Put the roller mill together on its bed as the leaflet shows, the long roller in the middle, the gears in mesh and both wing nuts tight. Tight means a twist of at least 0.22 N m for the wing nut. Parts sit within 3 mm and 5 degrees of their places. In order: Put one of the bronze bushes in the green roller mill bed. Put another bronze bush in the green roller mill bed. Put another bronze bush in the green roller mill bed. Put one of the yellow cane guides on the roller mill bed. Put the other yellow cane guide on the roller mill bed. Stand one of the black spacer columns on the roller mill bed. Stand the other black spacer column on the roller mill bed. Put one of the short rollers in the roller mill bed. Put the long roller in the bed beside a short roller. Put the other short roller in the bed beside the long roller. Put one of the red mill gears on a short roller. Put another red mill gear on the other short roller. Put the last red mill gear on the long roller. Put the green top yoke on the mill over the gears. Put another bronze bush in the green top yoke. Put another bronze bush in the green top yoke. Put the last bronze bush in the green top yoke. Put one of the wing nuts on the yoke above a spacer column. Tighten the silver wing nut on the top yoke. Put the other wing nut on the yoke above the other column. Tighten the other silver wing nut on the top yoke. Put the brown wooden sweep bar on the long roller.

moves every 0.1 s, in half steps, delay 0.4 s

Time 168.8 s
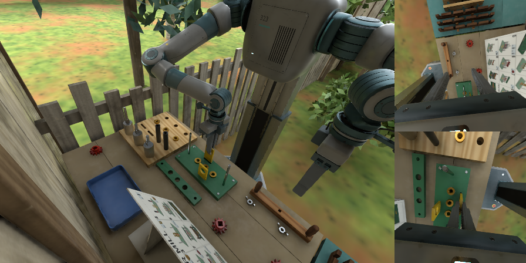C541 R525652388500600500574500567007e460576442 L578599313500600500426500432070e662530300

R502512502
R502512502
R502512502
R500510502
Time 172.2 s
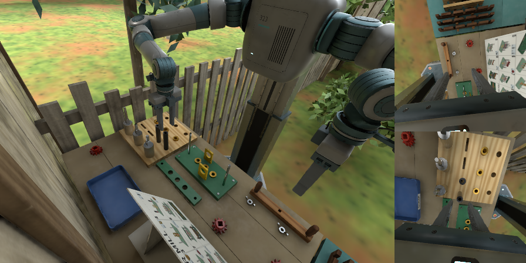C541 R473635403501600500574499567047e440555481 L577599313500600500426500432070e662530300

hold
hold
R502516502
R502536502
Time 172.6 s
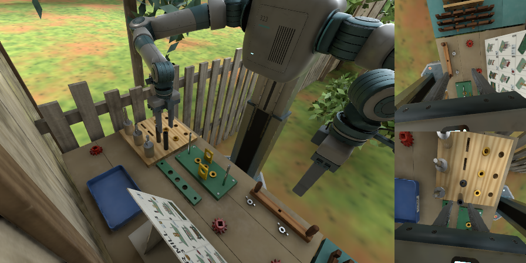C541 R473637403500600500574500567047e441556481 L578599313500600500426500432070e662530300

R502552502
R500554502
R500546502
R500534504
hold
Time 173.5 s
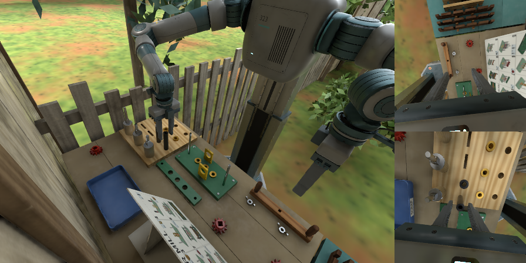C541 R473649403500600500574500567047e443562480 L577599313500600500426500432070e662530300

R500498502500500500471
hold
R500494502
R500470502
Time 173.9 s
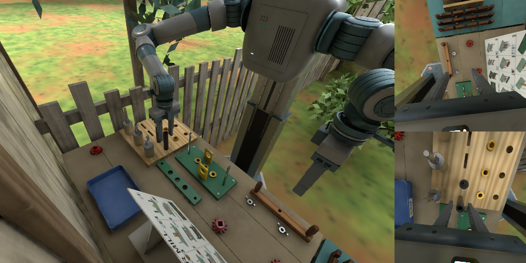C541 R473649403500600500574500567023e443563480 L578599313500600500426500432070e662530300

R502440500
R513410493e488454486
R526398485e489450471
R557412464e497462439
R583436445
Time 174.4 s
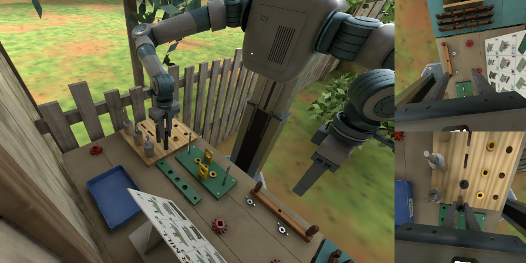C541 R473647403500600500574500567024e442561480 L577599313500600500426500432070e662530300

R601454433
R603456428
R605458428
R605458430
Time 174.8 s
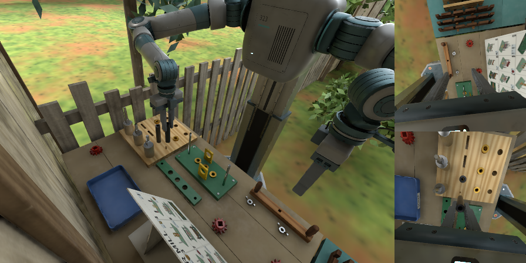C541 R480631399500600500574500567024e441554471 L577599313500600500426500432070e662530300

R605458432
R603458432
R603458432
R603458430
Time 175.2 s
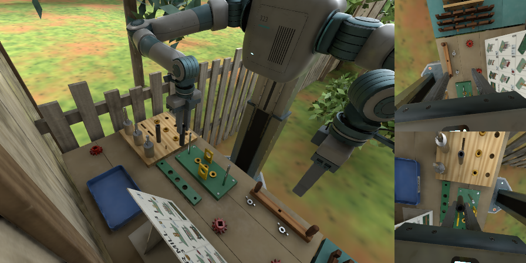C541 R496625387500600501574500567024e445554455 L577599313500600500426500432070e662530300

R603458432
R603458432
R601462433
R592470440
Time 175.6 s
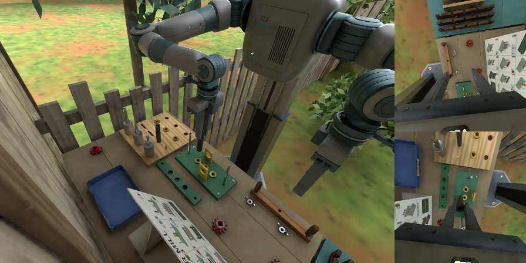C541 R517617372500600501574500567024e458551429 L578599313500600500426500432070e662530300

R563494459
R532516482
R508520497
R500510504
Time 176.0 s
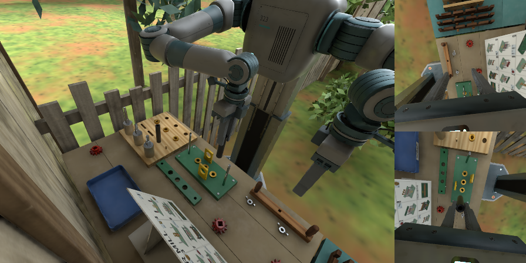C541 R535610359500600501574499567024e472548412 L578599313500600500426500432070e661530300

R498500504498500500500
hold
hold
hold
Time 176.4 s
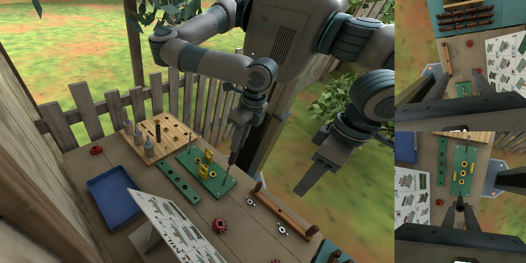C541 R541612355500600500574500567024e476549409 L578599313500600500426500432070e661530300

hold
hold
R499496506
hold
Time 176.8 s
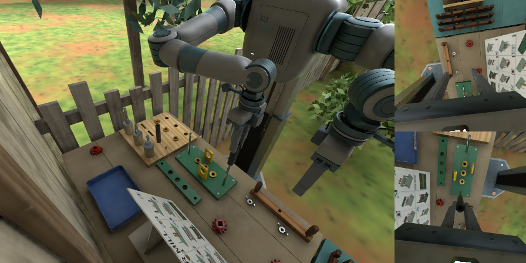C541 R541612355500600500574500567024e476550409 L578599313500600500426500432070e662530300

hold
hold
R502502504
R502510502
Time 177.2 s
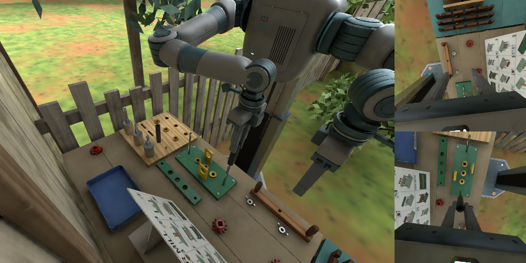C541 R541612355500600500574500567024e475550409 L578599313500600500426500432070e661530300

R502516502
R502524502
R500542504
R500560504
R500576504500500500500
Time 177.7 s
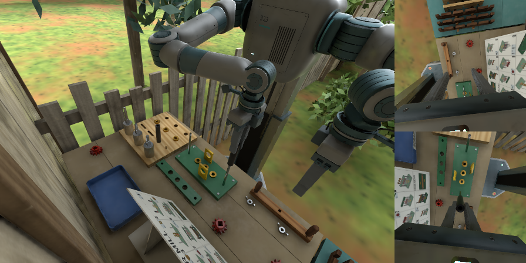C541 R541614355500600500574500567024e476551409 L578599313500600500426500432070e661530300

R502586504
R502588504
R502588504
R500584504
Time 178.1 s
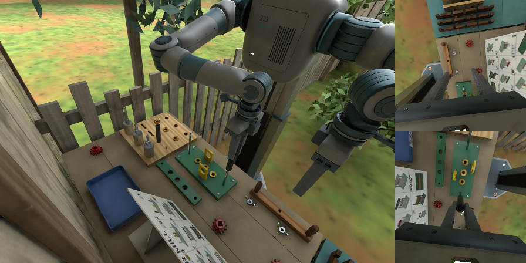C541 R541625355500600500574500567024e477557411 L578599313500600500426500432070e661530300

R502574504
R502556504
R502536504
hold
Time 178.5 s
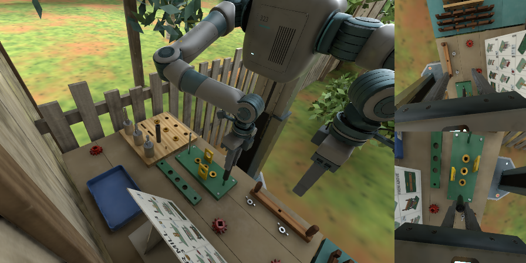C541 R541639355500600500574500567024e478564412 L577599313500600500426500432070e661530300

R502504504
hold
hold
R500496502
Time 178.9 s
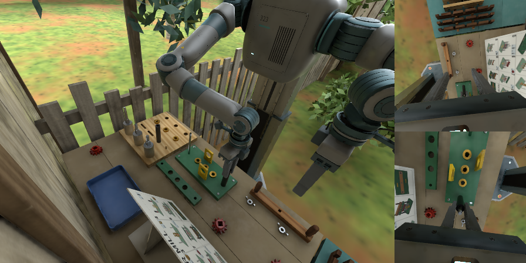C541 R541650355500600500574500567024e480570414 L578599313500600500426500432070e661530300

hold
hold
hold
R500498504500500500514
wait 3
R502488502
R502462502
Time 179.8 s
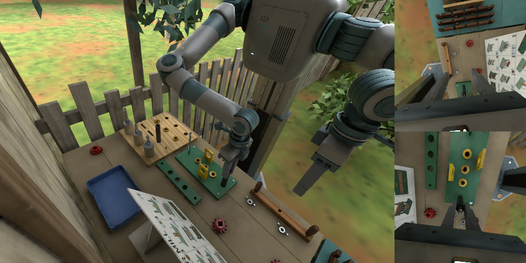C541 R541650355500600500574500568025e480570414 L578599313500600500426500432070e661530300

R500432504500500500509
R493402505
R478400519
R446430544
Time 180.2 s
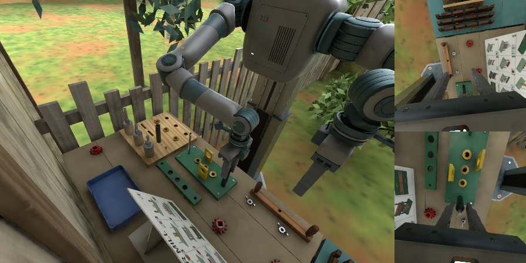C541 R541648355500600500574500568038e480569413 L578599313500600500426500432070e661530300

R415470568
R398494580
R393500584
R396502582
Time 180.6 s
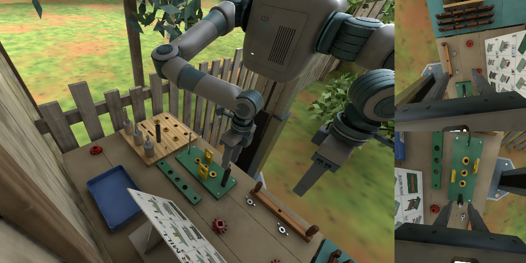C541 R538632358500600500574500568047e474560415 L578599313500600501426500432070e661530300

R396502582
R396502582
R396500582
R395500584
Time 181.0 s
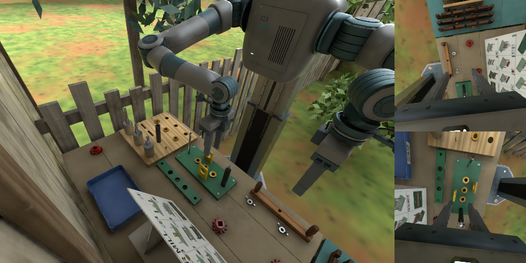C541 R519631372500600500574500567047e458559432 L577599313500600500426500432070e661530300

R394500582
R394502582
R396502582
R396502582
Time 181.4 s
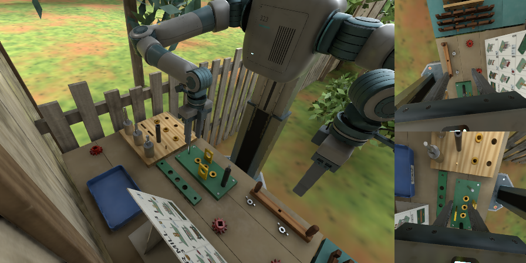C541 R500632387500600500574500568047e447556453 L578599313500600501426500432070e662530300

R396500582e480474616
R396500582e487472611
R409506572e493478596
R436520551e499494562
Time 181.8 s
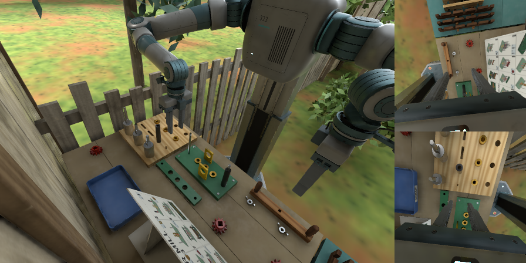C541 R480632401500600500574500568047e440553476 L578599313500600500426500432070e662530300

R464528528
R486522512
hold
R502500502
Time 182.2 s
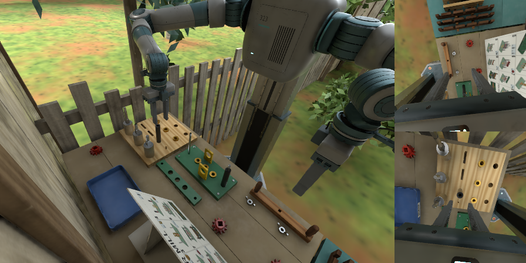C541 R464634414500600500574500568047e439549494 L577599313500600500426500432070e662530300

hold
hold
hold
R500518502
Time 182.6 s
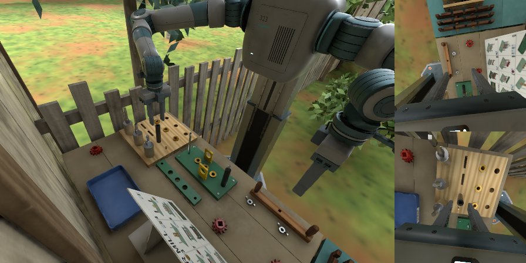C541 R462637415500600500574500568047e439550495 L577599313500600500426500432070e662530300

R500536502
R502552504
R502554502
R502548502
R500534502
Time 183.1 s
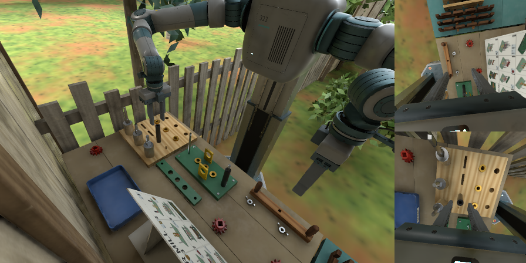C541 R462637415500600500574500567047e439551495 L577599313500600500426500432070e662530300

R502518502
hold
hold
R500498502500500500460
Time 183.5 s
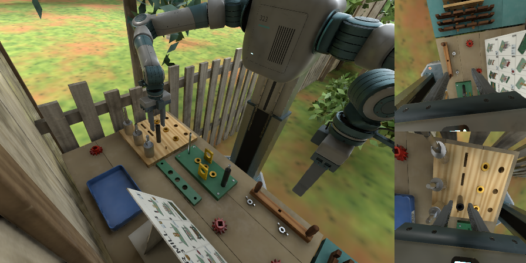C541 R462648416500600501574499567047e441556494 L577599313500600500426500432070e662530300

R500498502500500500460
R500498502500500500474
hold
R502494502
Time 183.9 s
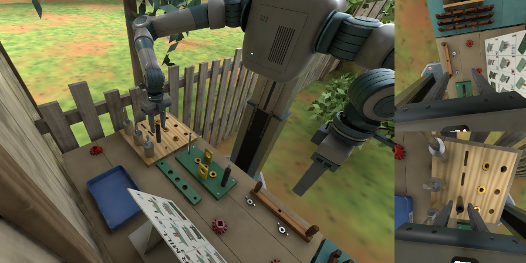C541 R462649416500600500574500567041e441557494 L577599313500600500426500432070e662530300

R502470502
R502440500
R510408497
R525392491e487448488
R555398478e490458463
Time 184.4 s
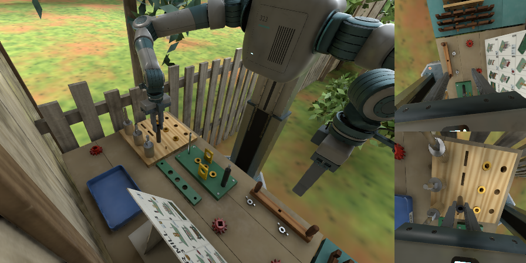C541 R462649416500600501574499567024e441557494 L577599313500600500426500432070e662530300

R583414466e493470437
R602428458e498482415
R606432456e501482407
R604430456e506480400
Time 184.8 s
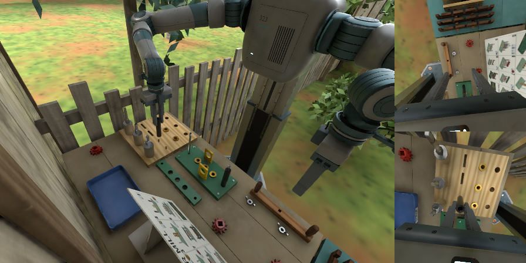C541 R465633415500600500574500567024e439549493 L577599313500600500426500432070e662530300

R604432458e510478396
R601436460
R595446463
R565476476498500500500
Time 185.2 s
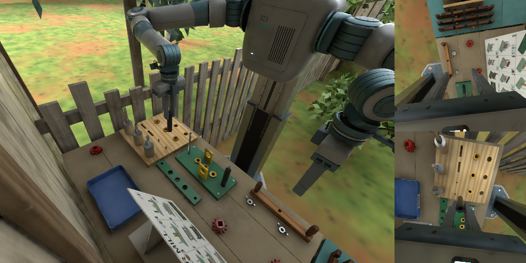C541 R482620407500600501574500567024e439545477 L577599313500600500426500432070e662530300

R536508488
R510520499
R502512504
hold
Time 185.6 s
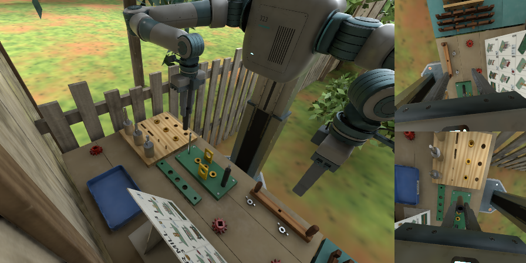C541 R500610399500600501574500567024e442542459 L578599313500600500426500432070e662530300

hold
hold
hold
hold
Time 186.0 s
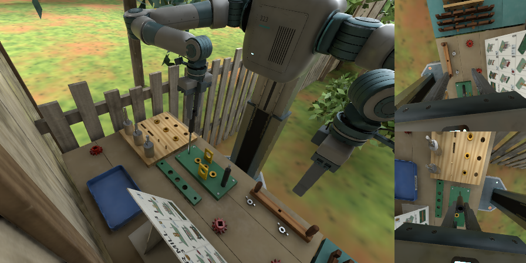C541 R502612398500600500574500567024e442544458 L577599313500600500426500432070e662530300

R500502504
R498510504
R500516502
R500524502
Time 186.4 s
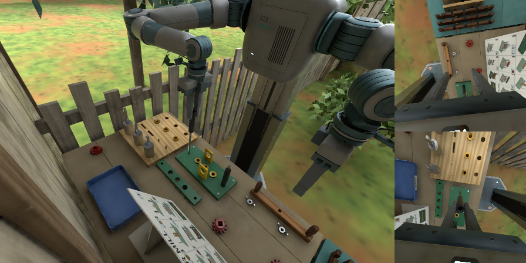C541 R502612398500600500574500567024e442544458 L578599313500600500426500432070e662530300

R502542502
R502562504
R502578504500500500500
R500584504
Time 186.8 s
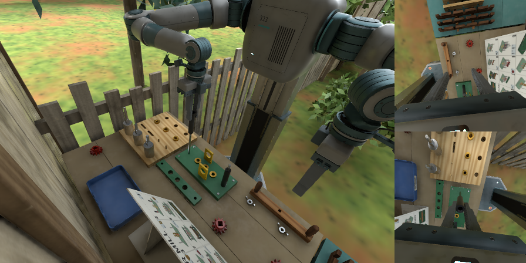C541 R502615398500600500574500567024e443546458 L577599313500600500426500432070e662530300

R500588504e511548507
R500588502
R502584502
R502576504
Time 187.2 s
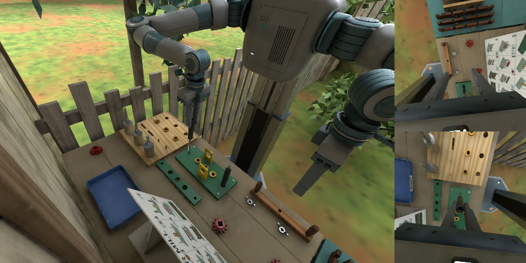C541 R502627398500600500574500567024e444555459 L578599313500600500426500432070e662530300

R502556504
R502536504
R502516502
hold
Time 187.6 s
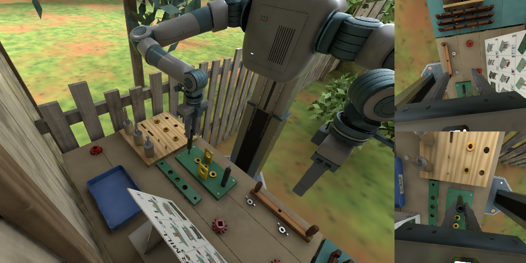C541 R502643398500600501574500567024e447564460 L578599313500600500426500432070e662530300

hold
R502500504500500500514
hold
hold
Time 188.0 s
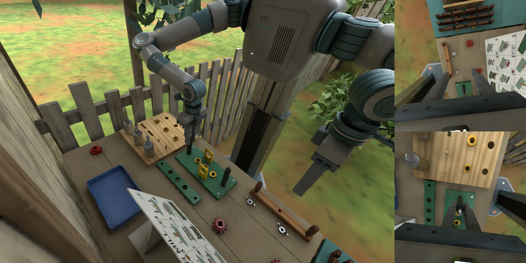C541 R502650398500600500574500567024e448567461 L577599313500600500426500432070e662530300

R500498502
R498494502
R498472502
R500444502
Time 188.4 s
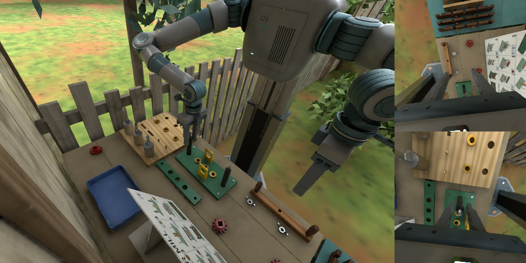C541 R502650398500600500574500567038e448567461 L578599313500600500426500432070e662530300

R498410502
R490396501500500500505
R454416497e476434513
R414450492
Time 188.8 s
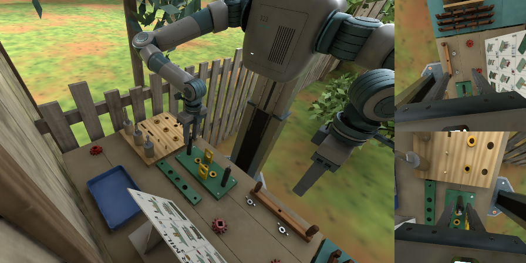C541 R502646398500600500574500567038e447565461 L577599313500600500426500432070e662530300

R385476488
R375488487
R375490487
R377490487
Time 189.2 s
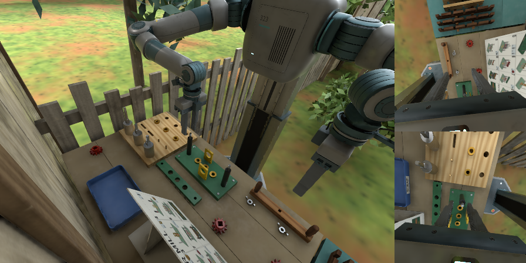C541 R498632397499600500574500568043e444556461 L578599313500600500426500432070e662530300

R377490485498500502503
R385494486
R414510492500500502494
R450524496
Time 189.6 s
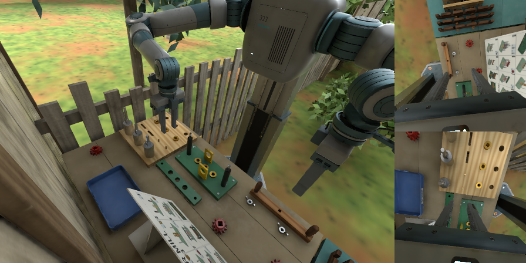C541 R472629394500600501574499568043e440549471 L577599313500600500426500432070e662530300

R480522500
hold
hold
hold
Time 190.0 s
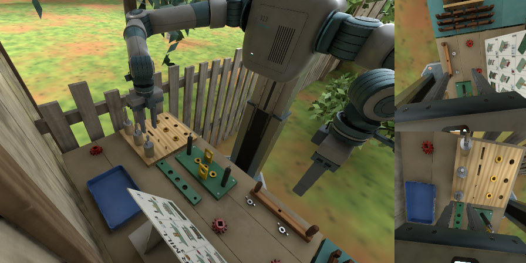C541 R456631392500600501574499568040e440548474 L577599313500600500426500432070e662530300

hold
hold
R500526502
R502554502
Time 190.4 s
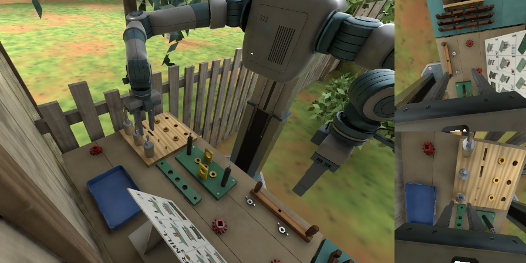C541 R455632392500600501574500568040e440549474 L578599313500600500426500432070e662530300

R502580504
R502586504498500500500
R500574504e511536491
R500552502
